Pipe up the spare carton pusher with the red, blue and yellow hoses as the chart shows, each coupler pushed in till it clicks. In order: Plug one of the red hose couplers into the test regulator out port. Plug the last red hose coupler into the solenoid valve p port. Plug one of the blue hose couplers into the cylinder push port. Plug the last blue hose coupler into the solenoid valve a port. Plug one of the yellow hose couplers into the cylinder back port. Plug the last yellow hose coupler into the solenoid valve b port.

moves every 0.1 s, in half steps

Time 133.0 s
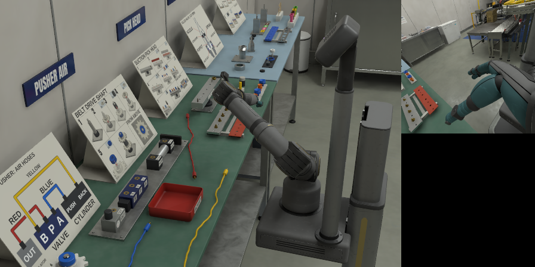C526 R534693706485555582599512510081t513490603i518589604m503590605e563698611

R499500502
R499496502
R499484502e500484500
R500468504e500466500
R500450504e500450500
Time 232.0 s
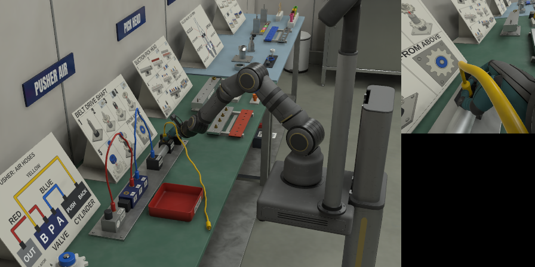C526 R457749747421561504514512598003t515528590i515550592m505538553e540663691

hold
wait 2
Rt502517490i504482487
Rt501506497i502493496
Rt500499500i500501500
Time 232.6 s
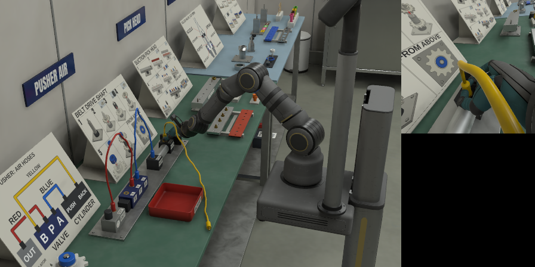C526 R457749747421561504514512598004t515528590i515550592m505538553e540664691

R500500500t500498500
Rt499498500i499503500
Rt499498500i499503500
Rt499495500i499506500m500500502
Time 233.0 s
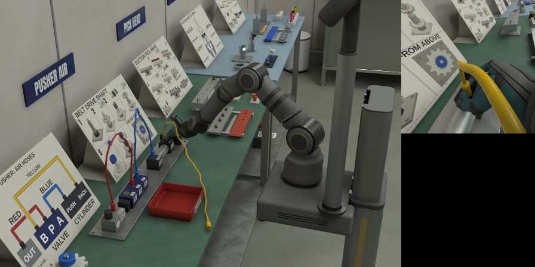C526 R457749747421561504514512598007t515525590i515552592m505538553e540664691

Rt499493500i499507499m500499505
Rt499495500m500498506
Rt500498500m500499506
R502500501m500500505
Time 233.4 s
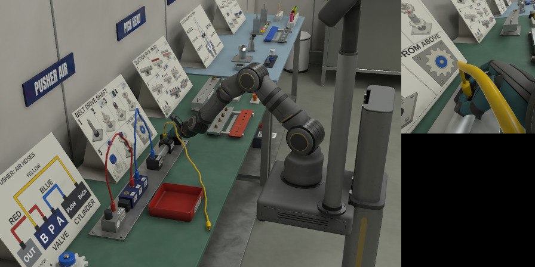C526 R457749747421561504514512598016t514519590i514559592m505536558e540664691

R506498500
R515494500m500500502
R533486498498498499500
R551478497497496497500m500500501
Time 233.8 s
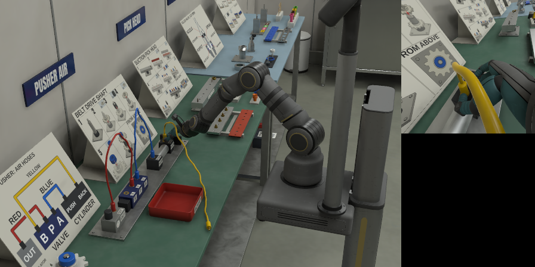C526 R459748746421561504514512598016t514520590i514559591m505536562e541662691

R573466495493490491500
R587458492490484483500
R598448487484476476500
R602444483481470471500
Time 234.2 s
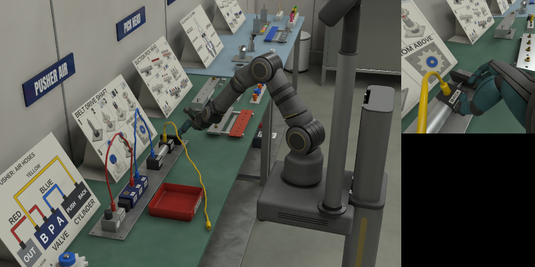C526 R473742745426567495508516598016t514520590i514559591m505536562e553653689

R594448471481466471500
R579456458483462472500
R553472437490458477500
R530484419495454481500
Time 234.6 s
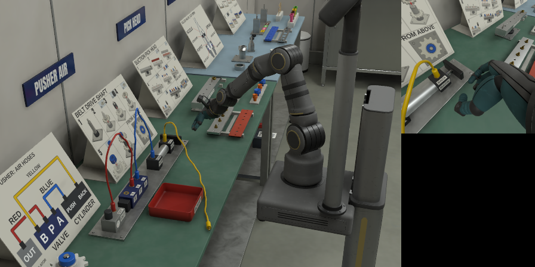C526 R487735738440576475491525596016t514520590i514559591m505536562e567646685

R511496403498452484500
R501502395500450485500
R496504393501450486500
R494504392501450487500
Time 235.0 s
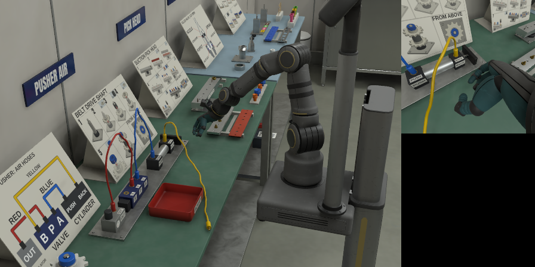C526 R489735721456581461467527591016t514520590i514559591m505536562e572643681

R495506390499450487500
R495506390499450487500
R495506390497452486500
R494504392497452486500
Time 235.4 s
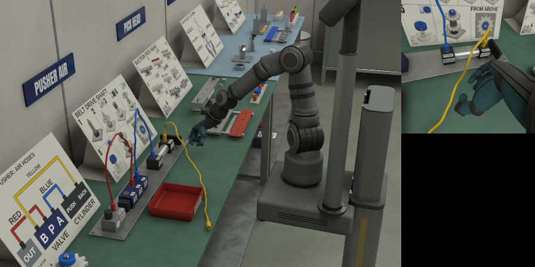C526 R489736702475583451445530578016t514520590i514559591m505536562e572642677

R495506390497452486500
R495506390496452488500
R499510390497452492500
R503512391498452499500
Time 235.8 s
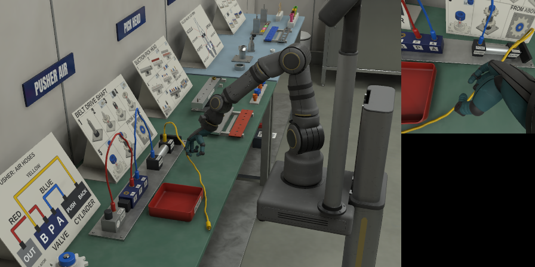C526 R489737683495584446428535560016t514520590i514559591m505536562e571642675

R509514392500452506500
R512516390501452513500
R514518389501454518500
R516520390503454519500
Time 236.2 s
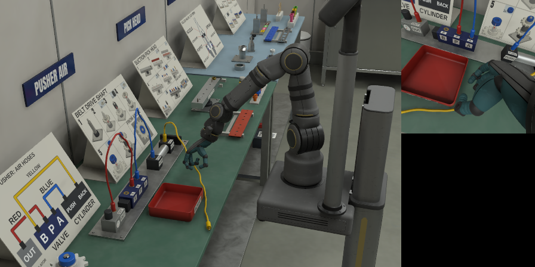C526 R491739665506584447413530538016t514520590i514559591m505536562e571642673

R518520391505454519500
R518520391508454518500
R516518390510454519500
R517518388510454517500
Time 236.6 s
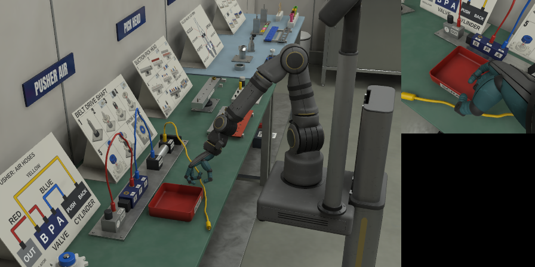C526 R494743646510587453403519515016t514520590i514559591m505536562e570642677

R517524393513456516500
R518532402513458516500
R517542421514462514500
R514550439514468512500
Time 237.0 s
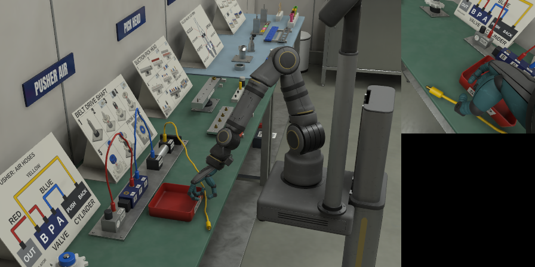C526 R497748629512592462401510491016t514520590i514559591m505536562e562646682

R511546461513478510500
R507536477510486508500
R504520491
hold
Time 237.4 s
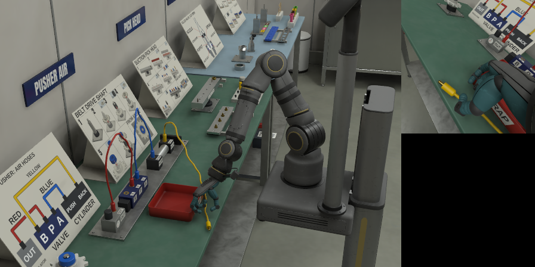C526 R499755624511595470402506481016t514520590i514559591m505536562e553650684

R502502501
hold
hold
hold
